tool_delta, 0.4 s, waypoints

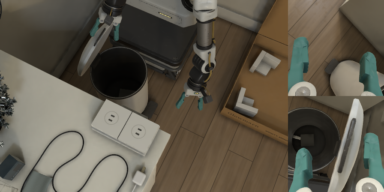R -164 952 595, -34 80 -50, -91 -41 -4, 72. L 144 1112 380, -19 82 -53, -98 -22 1, 72. Camera 1546, -2 93 35, 100 2 0

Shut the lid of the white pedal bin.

R528436526499512467500 L500500500
